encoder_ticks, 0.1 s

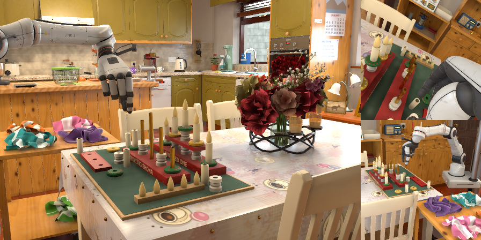R joints -45 35 55 -83 127 72, 610 339 971, 13 0 -99, 28 -96 4, 28, tips 22 32 176, 21 101 178, 9 62 105, -14 57 94, -30 55 85. Torso joints 333. Camera 695 -863 1136, 8 98 -18, 100 -9 -1
1536,2451,2676,1102,3497,2867,28,22,32,176,21,101,178,9,62,105,-14,57,94,-30,55,85,333

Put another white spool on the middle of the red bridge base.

1539,2414,2767,1127,3480,3007,28,22,32,176,21,100,178,9,62,106,-14,57,93,-30,55,85,333
